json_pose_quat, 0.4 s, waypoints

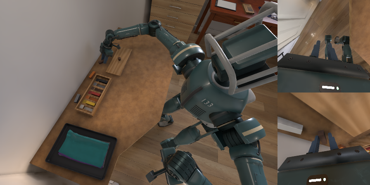R 481 -573 19, 40 10 -91, -24 97 0, 29. L 360 222 181, 0 0 -100, -18 -98 0, 24. Base. Camera 491 174 808, -20 -44 -88, -94 33 5
{"right": {"position": [0.481, -0.573, 0.019], "rotation": [0.208, -0.119, 0.971, 0.026], "gripper": 0.029}, "left": {"position": [0.360, 0.222, 0.181], "rotation": [0.000, -0.996, 0.088, 0.001], "gripper": 0.024}, "base": [0.000, 0.000, 0.000]}

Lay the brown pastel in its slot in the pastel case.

{"right": {"position": [0.482, -0.576, 0.019], "rotation": [0.208, -0.119, 0.970, 0.026]}}
